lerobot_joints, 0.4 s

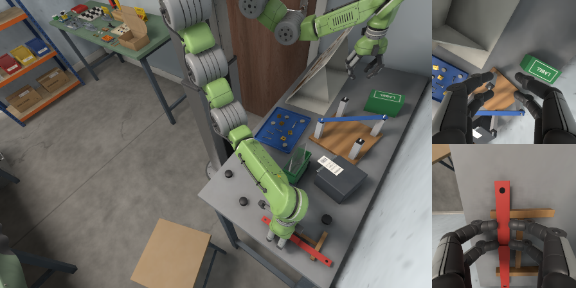R joints 22 20 5 65 145 109 30, 512 -375 11, 0 0 -100, -4 100 0, 15, tips 19 -16 130, 18 15 130, -18 15 130, -18 -16 130. L joints 10 -22 66 73 108 162 -47, 445 261 200, 0 0 -100, 82 57 0, 36, tips 19 26 146, 18 -26 147, -18 -26 147, -18 26 147. Torso joints 809. Base. Camera 601 -597 817, -51 36 -78, 74 65 -18
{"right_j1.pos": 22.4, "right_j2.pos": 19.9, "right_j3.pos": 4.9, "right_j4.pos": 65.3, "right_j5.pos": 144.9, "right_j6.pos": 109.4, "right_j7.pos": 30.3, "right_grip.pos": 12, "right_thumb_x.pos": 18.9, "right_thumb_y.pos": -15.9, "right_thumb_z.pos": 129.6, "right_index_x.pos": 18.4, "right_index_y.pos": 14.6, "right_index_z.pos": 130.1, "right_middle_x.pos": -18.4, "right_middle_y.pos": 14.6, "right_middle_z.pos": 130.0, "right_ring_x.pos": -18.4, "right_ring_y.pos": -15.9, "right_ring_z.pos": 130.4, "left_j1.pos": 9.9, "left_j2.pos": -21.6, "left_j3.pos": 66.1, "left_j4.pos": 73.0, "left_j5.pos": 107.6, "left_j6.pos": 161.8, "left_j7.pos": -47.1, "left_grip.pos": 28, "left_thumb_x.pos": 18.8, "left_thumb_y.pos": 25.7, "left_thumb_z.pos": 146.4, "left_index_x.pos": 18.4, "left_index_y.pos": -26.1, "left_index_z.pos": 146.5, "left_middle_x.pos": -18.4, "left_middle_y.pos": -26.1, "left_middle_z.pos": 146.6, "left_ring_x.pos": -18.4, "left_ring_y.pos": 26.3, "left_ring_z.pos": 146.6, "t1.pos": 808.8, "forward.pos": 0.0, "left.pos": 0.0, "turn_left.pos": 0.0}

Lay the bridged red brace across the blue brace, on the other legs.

{"right_j1.pos": 22.5, "right_j2.pos": 19.6, "right_j3.pos": 5.2, "right_j4.pos": 65.7, "right_j5.pos": 144.6, "right_j6.pos": 110.0, "right_j7.pos": 29.9, "right_grip.pos": 0, "right_thumb_x.pos": 17.9, "right_thumb_y.pos": -7.8, "right_thumb_z.pos": 124.7, "right_index_x.pos": 18.4, "right_index_y.pos": -0.8, "right_index_z.pos": 120.7, "right_middle_x.pos": -18.4, "right_middle_y.pos": -0.9, "right_middle_z.pos": 120.8, "right_ring_x.pos": -18.4, "right_ring_y.pos": 1.1, "right_ring_z.pos": 121.4, "left_j1.pos": 9.9, "left_j2.pos": -21.7, "left_j3.pos": 66.1, "left_j4.pos": 73.0, "left_j5.pos": 107.6, "left_j6.pos": 161.8, "left_j7.pos": -47.1, "left_grip.pos": 28, "left_thumb_x.pos": 18.8, "left_thumb_y.pos": 25.2, "left_thumb_z.pos": 146.5, "left_index_x.pos": 18.4, "left_index_y.pos": -26.6, "left_index_z.pos": 146.4, "left_middle_x.pos": -18.4, "left_middle_y.pos": -25.8, "left_middle_z.pos": 146.7, "left_ring_x.pos": -18.4, "left_ring_y.pos": 25.9, "left_ring_z.pos": 146.6, "t1.pos": 808.7, "forward.pos": 0.0, "left.pos": 0.0, "turn_left.pos": 0.0}
